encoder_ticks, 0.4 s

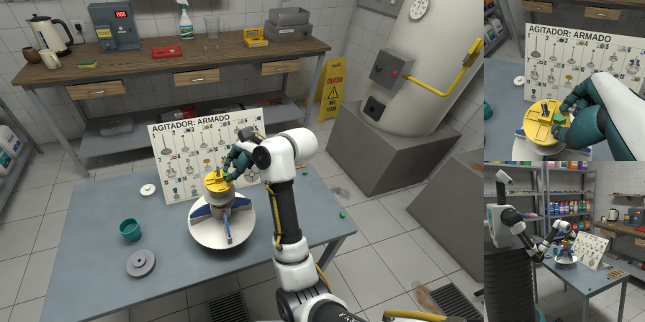R joints 23 1 122 25 -99 30, 505 -128 273, 3 57 -82, 100 -8 -2, 11, tips 15 28 124, 15 65 126, 7 44 74, -10 40 66, -22 39 59. Torso joints 348. Base. Head -18 42. Camera 88 -28 733, 68 -23 -70, -31 -95 1
2310,2059,3436,2334,924,2394,11,15,28,124,15,65,126,7,44,74,-10,40,66,-22,39,59,348,0,0,2048,1844,2527

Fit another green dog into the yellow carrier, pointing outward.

2315,2214,3462,2377,867,2511,11,15,28,124,15,66,126,6,44,75,-10,40,66,-22,39,59,348,0,0,2048,1844,2526
